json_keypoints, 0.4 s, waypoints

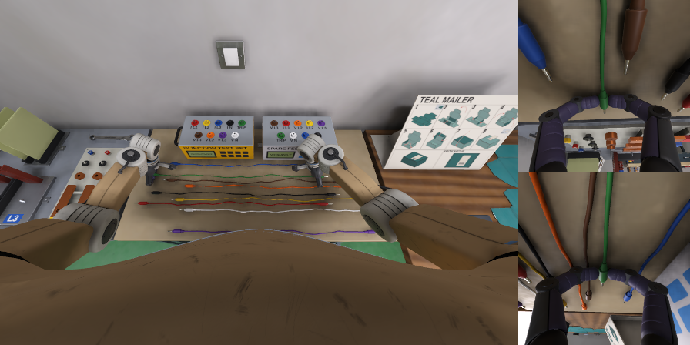R 395 -258 0, 0 -39 -92, 100 0 0, 11, tips 0 -14 130, 0 13 130. L 403 453 0, 1 39 -92, -100 2 0, 10, tips 0 13 130, 0 -13 130. Base. Head 0 63. Camera 77 1 671, 45 0 -89, 0 -100 0
{"right": {"points": [395.2, -211.4, 110.4, 379.9, -258.0, -0.2, 410.5, -258.0, -0.2], "thumb": [0.0, -14.3, 129.7], "index": [0.0, 12.9, 130.3]}, "left": {"points": [402.8, 406.6, 110.2, 388.5, 453.4, -0.4, 418.5, 452.9, -0.4], "thumb": [0.0, 13.4, 129.5], "index": [0.0, -13.3, 130.1]}, "base": [0.0, 0.0, 0.000], "head": [0.000, 1.099]}

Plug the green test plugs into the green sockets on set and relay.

{"right": {"points": [394.5, -210.8, 108.5, 384.6, -257.5, -2.1, 404.6, -257.4, -2.1], "thumb": [0.0, 1.1, 120.0], "index": [0.0, -10.8, 113.8]}, "left": {"points": [402.1, 405.3, 108.0, 392.7, 452.1, -2.6, 412.7, 451.7, -2.6], "thumb": [0.0, -4.3, 116.3], "index": [0.0, 15.4, 108.1]}, "base": [0.2, -0.1, 0.000], "head": [-0.003, 1.097]}
